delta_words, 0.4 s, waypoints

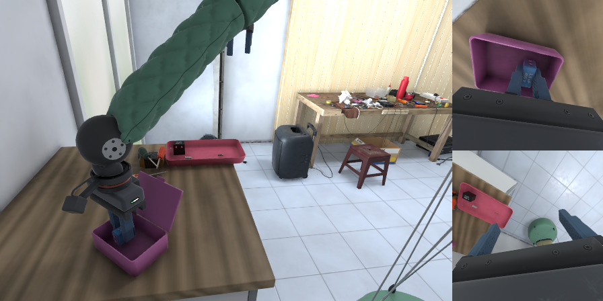R 53 99 1015, 0 100 0, 59 0 81, 110. L -197 399 394, 1 100 0, -83 1 55, 19. Camera 434, 2 45 89, 100 -4 0

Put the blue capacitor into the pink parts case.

R right 1 away 1 L right 1 down 9 away 1 tipaway 0 open 12
